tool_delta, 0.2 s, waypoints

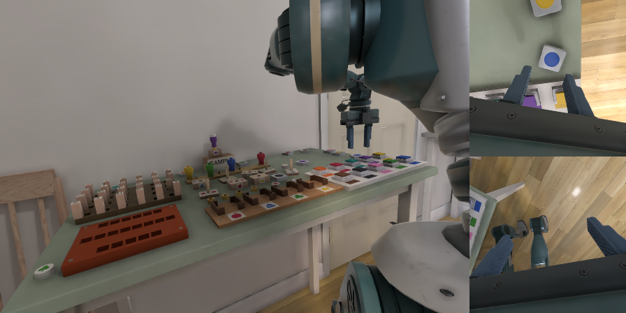R 717 -25 521, 0 100 0, 93 0 -36, 110. L 429 157 776, 0 100 1, 100 0 5, 48. Base. Camera 211, -2 20 98, 100 10 0

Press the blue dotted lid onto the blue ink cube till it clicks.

R500500500 L513504507499499508500 B500500500
